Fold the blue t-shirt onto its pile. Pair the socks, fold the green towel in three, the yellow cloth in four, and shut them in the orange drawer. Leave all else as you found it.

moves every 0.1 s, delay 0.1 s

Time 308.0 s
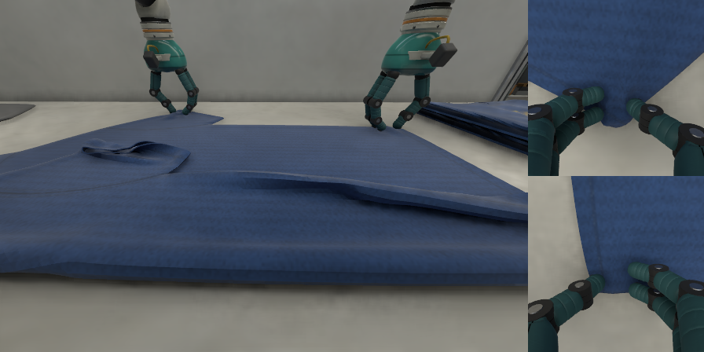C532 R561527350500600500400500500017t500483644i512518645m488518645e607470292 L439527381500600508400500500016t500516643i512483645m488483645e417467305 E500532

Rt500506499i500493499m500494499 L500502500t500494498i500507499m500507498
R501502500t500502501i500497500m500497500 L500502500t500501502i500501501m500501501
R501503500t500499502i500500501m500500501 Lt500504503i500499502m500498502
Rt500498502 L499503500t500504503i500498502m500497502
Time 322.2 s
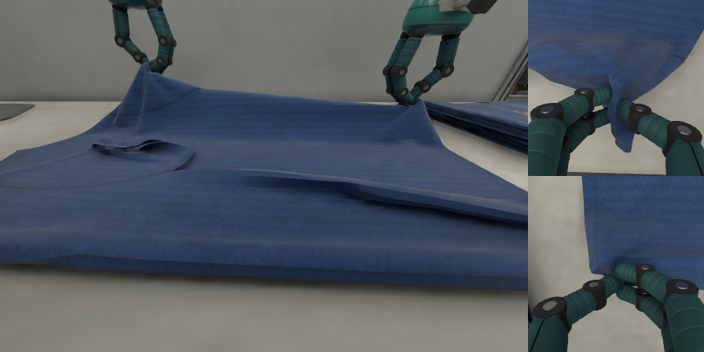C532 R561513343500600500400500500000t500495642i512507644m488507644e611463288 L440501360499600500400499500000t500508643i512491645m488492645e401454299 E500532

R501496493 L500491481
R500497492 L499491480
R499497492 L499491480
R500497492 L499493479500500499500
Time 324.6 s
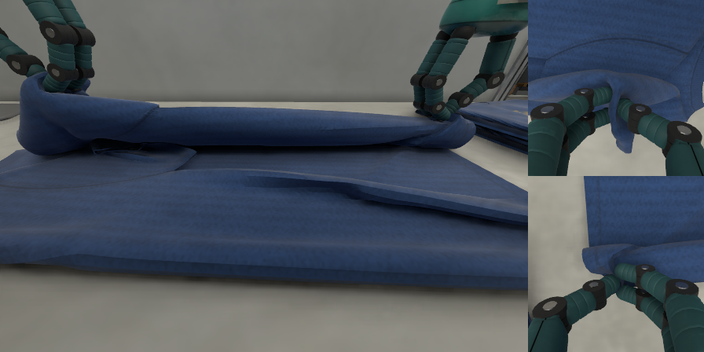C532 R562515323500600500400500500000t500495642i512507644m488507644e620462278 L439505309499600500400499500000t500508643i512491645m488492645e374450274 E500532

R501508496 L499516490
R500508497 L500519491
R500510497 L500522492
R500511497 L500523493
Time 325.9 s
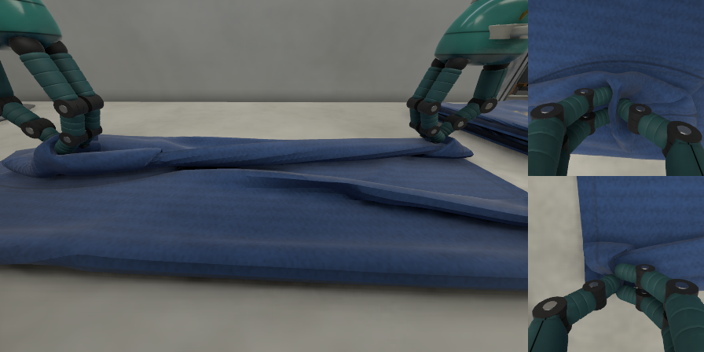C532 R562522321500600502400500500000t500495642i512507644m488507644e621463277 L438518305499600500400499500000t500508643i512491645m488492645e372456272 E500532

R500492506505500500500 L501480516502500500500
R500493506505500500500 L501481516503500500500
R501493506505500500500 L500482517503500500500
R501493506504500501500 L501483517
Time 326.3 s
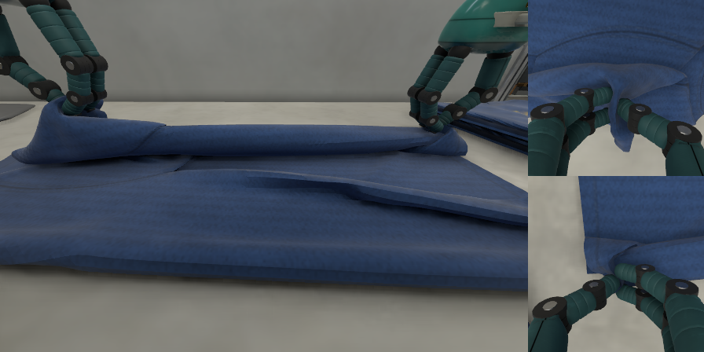C532 R562519324500600509400500500000t500495642i512507644m488507644e622462276 L439509312500600504400500500000t500508643i512491645m488492645e373453274 E500532

R500494506504500501500 L501484517502501500500
R500495506505500500500 L501484517503500500500
R500494506505500500500 L500485517503500500500e505493505
R500494506506500500500 L500485519503500500500
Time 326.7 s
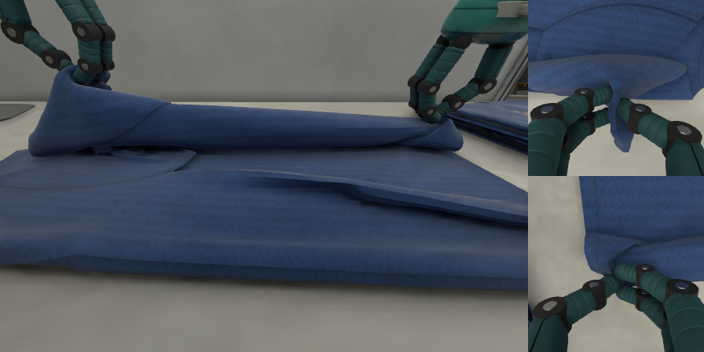C532 R562516326500599516400500500000t500495642i512507644m488507644e623461275 L439502319500600508400500500000t500508643i512491645m488492645e375451277 E500532

R500494507506500500500 L501486521503500500500
R500494508506500500500 L501486522503500500500
R501494509507500500500 L501486523503500500500
R501495508507500500500 L501487522503500500500
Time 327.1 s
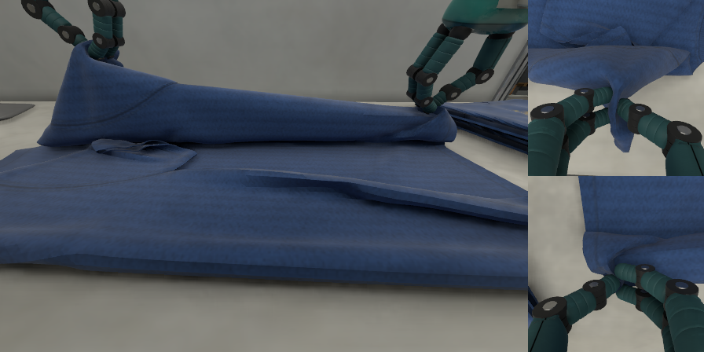C532 R562513330500597525400500500000t500495642i512507644m488507644e623460274 L439495329500599512400500500000t500508643i512491645m488492645e378449280 E500532

R500496506507500500500 L501489520503500500500
R500497505507500500500 L500491515503500500500
R500498503507500500500 L500495509503500500500
R500500500506500500500 L500500500504500500500
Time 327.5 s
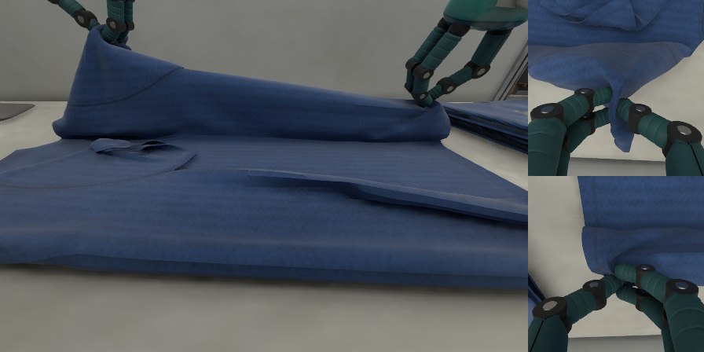C532 R562511333500593536400500500000t500495642i512507644m488507644e624459272 L439491337501599516400501500000t500508643i512491645m488492645e381449283 E500532

R500502498505500500500 L500504492504500500500
R500504496505500500500 L499509485503500500500
R500505494505500500500 L499513481502500500500
R500507493504500500500 L499516478503500500500
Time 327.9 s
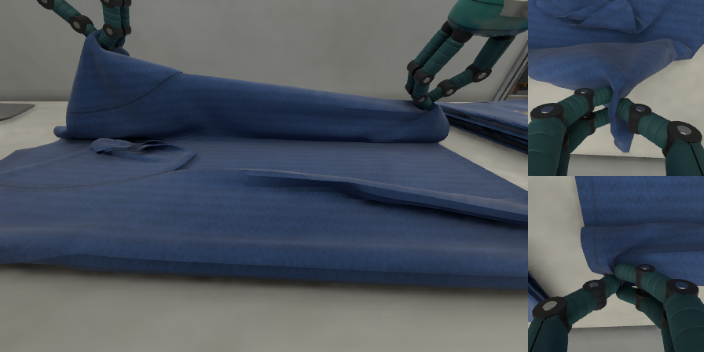C532 R562512332499590543400499500000t500495642i512507644m488507644e626459270 L439493333500598521400500500000t500508643i512491645m488492645e379449281 E500532

R500507493504500500500 L499518476503500500500
R500507493505500500500 L499518477502500500500
R500507494504500500500 L499517479502500500500
R500507495503500500500 L499517483
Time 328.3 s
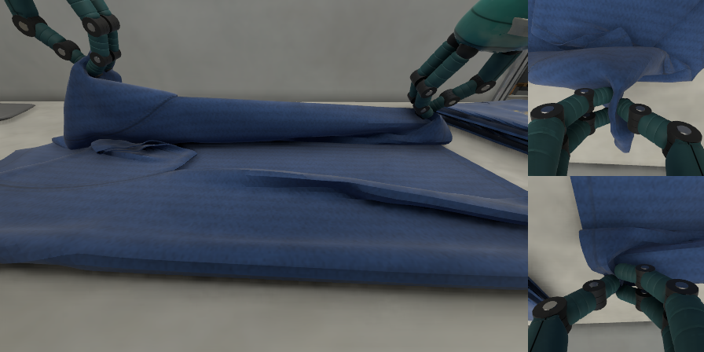C532 R562515329500587549400500500000t500495642i512507644m488507644e628459267 L439501323500597525400500500000t500508643i512491645m488492645e374450275 E500532

R500507495 L499517486m500520490e495500493
R500507495501500500500 L499517487
R500507496501500500500 L500517488
R500507496501500500500 L500518489
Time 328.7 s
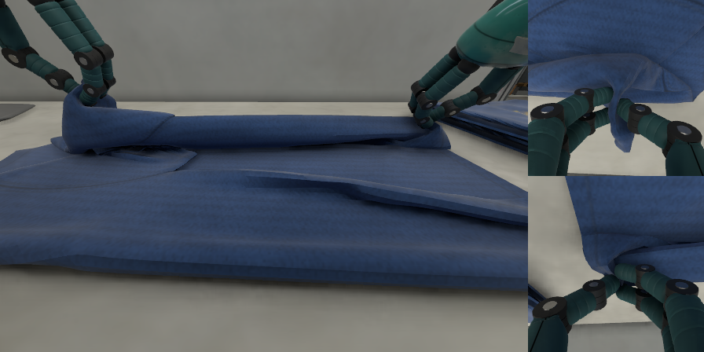C532 R562519327500586551400500500000t500495642i512507644m488507644e629460265 L439509316500597526400500500000t500508643i512491645m488492645e371451271 E500532

R500507496501500500500 L499518490
R500507496501500500500 L499519491
R500506497 L499518492
R500504498501500500500 L500512495
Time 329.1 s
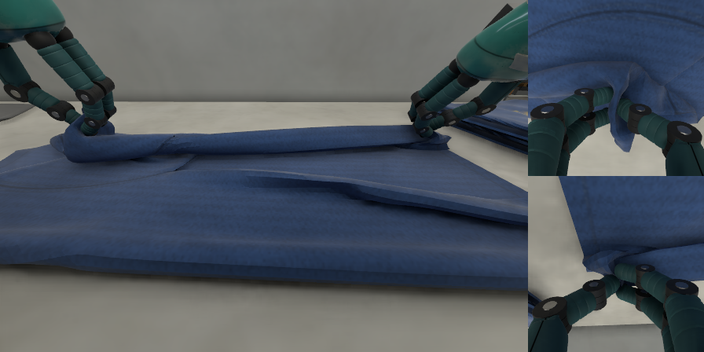C532 R562521325500585553400499500000t500495642i512507644m488507644e629462264 L439517312500597526400500500000t500508643i512491645m488492645e370454270 E500532

R500502499 L500504498
hold
hold
hold
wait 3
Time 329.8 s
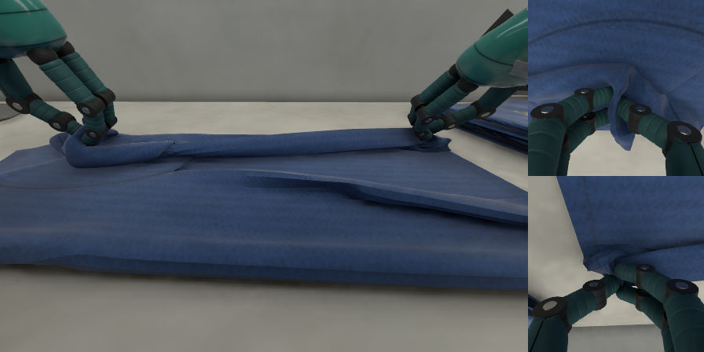C532 R562522325500585553400499500000t500495642i512507644m488507644e629462264 L438519311500597526400500500000t500508643i512491645m488492645e370455270 E500532

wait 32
R500500500499500500500 L500500500499500500500
Rt500521487i500482491m500483492 L500500499t500478487i500519491m500518491
R500500499499500500500t500514492i500488495m500488495 L500500499499500500500t500484491i500514494m500513494
R500500498498500500500t500500499i500499500m500500499 L500500498498500500500t500498499i500502499m500502499
Rt500490503i500507502m500508502 Lt500508502i500495501m500494501
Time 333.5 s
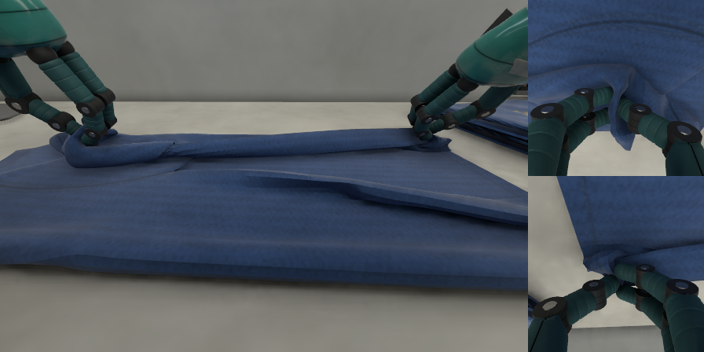C532 R562522325500585552400499500000t500495642i512507645m488507644e629462264 L438519311500597524400500500000t500508643i512491645m488492645e370455270 E500532

R501500498499500499500t500489503i500509502m500509502 L500500499498500500500t500510503i500493502m500492502
R500500497499500499500t500487503i500511502m500511503 L500500498t500512503i500491502m500489502
R500500497498500500500t500494501i500506501m500505501 L500499498499500500500t500507501i500494501m500494501
R500499497t500495500i500505500m500505500 L500499498498500500500t500504500i500495500m500495500
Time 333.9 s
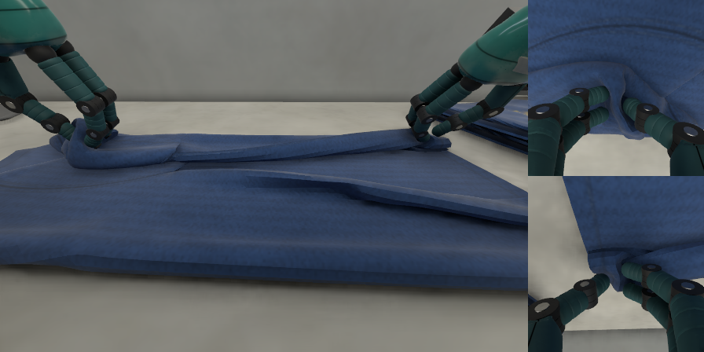C532 R562522324500587550400500500017t500482646i512516647m488517647e629462264 L439519310500598522400500500019t500519646i512483647m488483647e370455270 E500532

R500499497499500500500t500497500i500504500 L500499498
R499499496499500500500t500495500i500505500m500505500 L500500498499500500500t500503500i500496500m500496500
R500499496498500500500 L499500497498500500500t500503500
R500499496t500495500i500505500m500505500 L499499497t500505500i500495500m500495500
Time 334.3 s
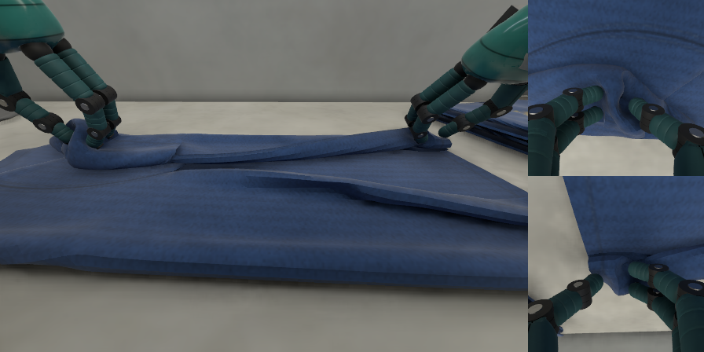C532 R562522322500588548400500500027t500477646i512522647m488521647e629461264 L439519309500598519400500500027t500522646i512478647m488478647e370455270 E500532

R500499496498500500500t500497500 L500498498498500500500t500503500i500497500m500497500
R500496495495500500500t500496500i500504500m500504500 L500496497497500500500t500504500i500496500m500496500
R500492496492500500500t500497500i500503500m500504500 L500494497497500500500m500497500
R500488495490500500500t500497500i500503500 L500490498497500500500t500504500i500497500m500496500
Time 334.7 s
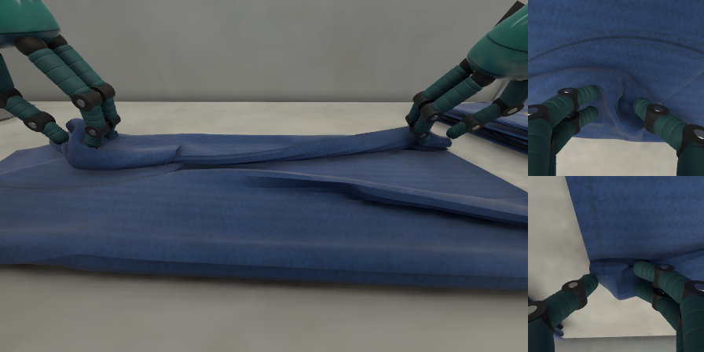C532 R562521320500590544400500500035t500473646i512526647m488525647e629460264 L438518308500599516400500500035t500526646i512475647m488475647e370454270 E500532

R500485494490500500500t500497500i500503500m500503500 L500486497496500500500i500497500
R500481493490501500500t500497500i500503500m500503500 L500482497496500500500t500503500i500497500m500497500
R500479492490501500500e498489504 L500481496496500500500
R499478492490500500500e498488505 L500481496496500500500e501490501
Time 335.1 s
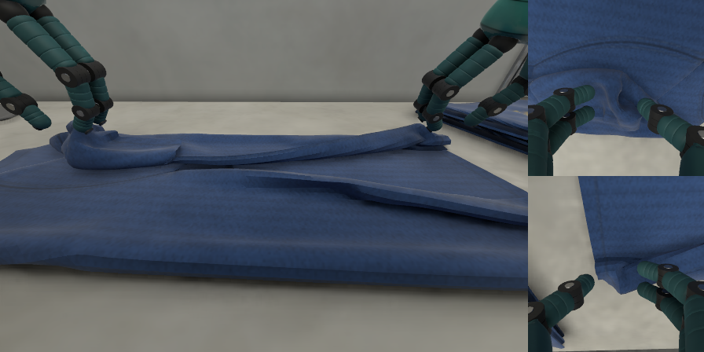C532 R562515317500595531400500500042t500469646i512529647m488529647e628457266 L438512306500599511400500500042t500530646i512471647m488471647e370452270 E500532

R498477491491500500500 L501479496497500500500e503489500
R497475491492500500500 L503477496497500500500e504489502
R497473491491500500500 L505475495497500500500e506492505
R496468491491500500500 L506472495497500500500e505491505
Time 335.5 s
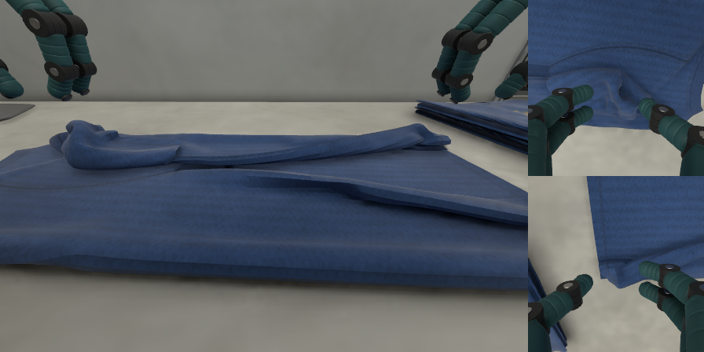C532 R561503312500599516400500500045t500468646i512530647m488531647e626451269 L439501304501600505400501500044t500531646i512470647m488470647e372447271 E500532

R495467489491500500500 L507470494497500500500
R494464489491500500500 L508467494497500500500
R495466489492500500500 L507469495497500500500
R497478494495500500500 L505481497
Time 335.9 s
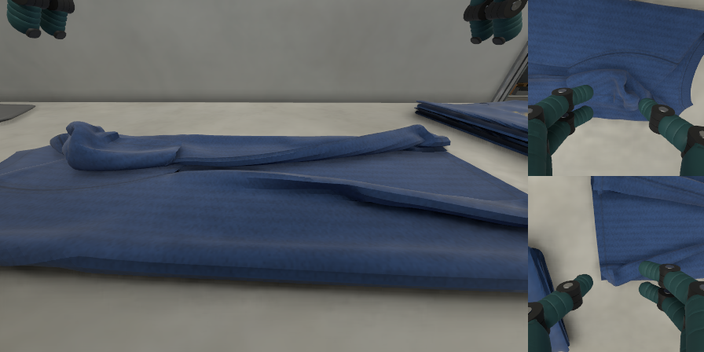C532 R559490308500600504400500500045t500468646i512530647m488531647e623449272 L442489302501600502400501500044t500531646i512470647m488470647e374444273 E500532

R499493498 L502494499
hold
hold
hold
hold
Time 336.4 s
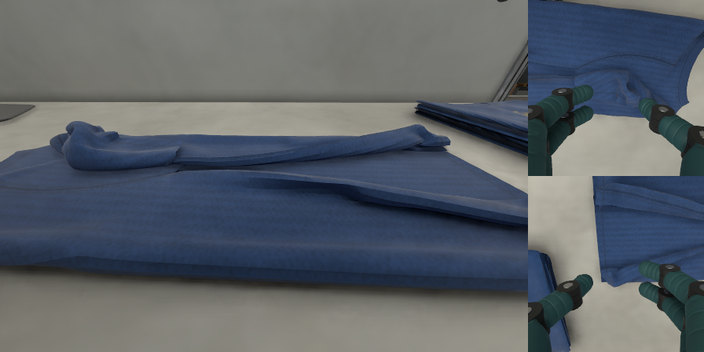C532 R558484306500600500400500500045t500468646i512530647m488531647e622447274 L443484301501600500400501500044t500531646i512470647m488470647e375442274 E500532

B497502500
B489506500
B478513500
L498499497500500500500 B468520499
B459525499
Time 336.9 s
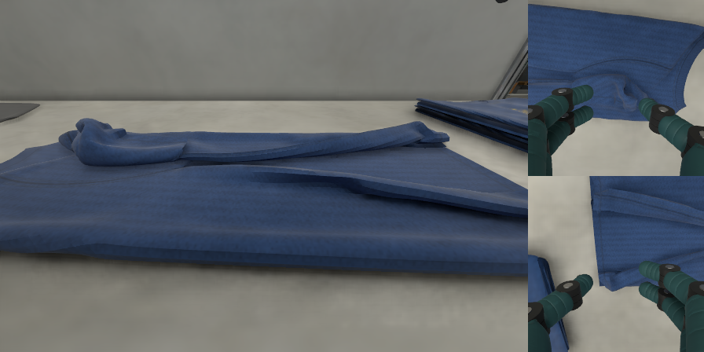C532 R558485306500600499400500500045t500468646i512530647m488531647e621447273 L443485301501600500400501500044t500531646i512470647m488470647e375442274 E500532

B452528499
B448531500
B447532500
B449531499
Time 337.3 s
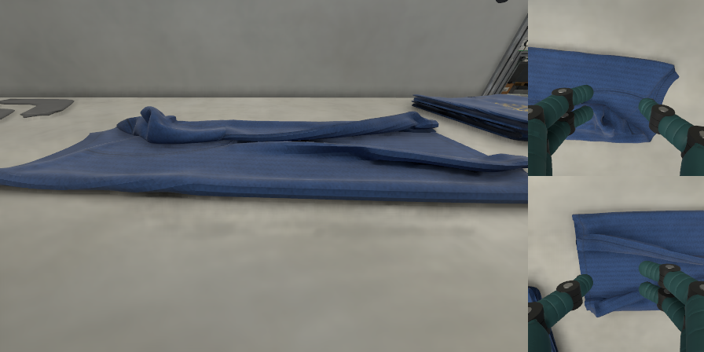C532 R558485306500600500400500500045t500468646i512530647m488531647e622447274 L443484301500600500400500500044t500531646i512470647m488470647e375442274 E500532

B454528499
B461523499
B469518500
B479512500
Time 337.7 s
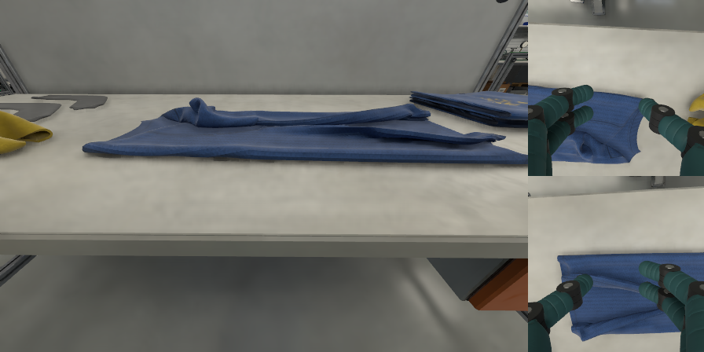C532 R558484306500600500400500500045t500468646i512530647m488531647e622447274 L443484301501600500400501500044t500531646i512470647m488470647e376442275 E500532

B491505500
L501501502
hold
hold
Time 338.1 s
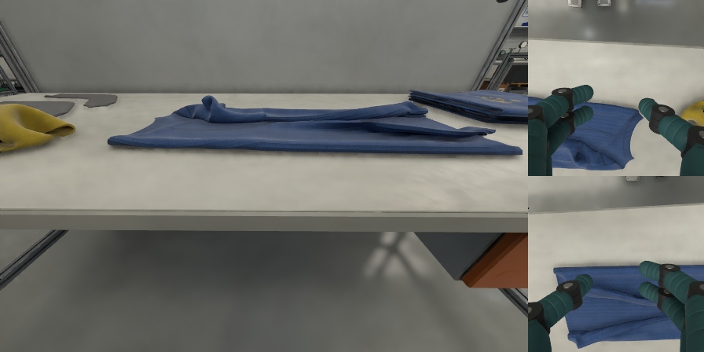C532 R558485306500600500400500500045t500468646i512530647m488531647e622447274 L443485301501600500400501500044t500531646i512470647m488470647e375442274 E500532

hold
hold
hold
hold
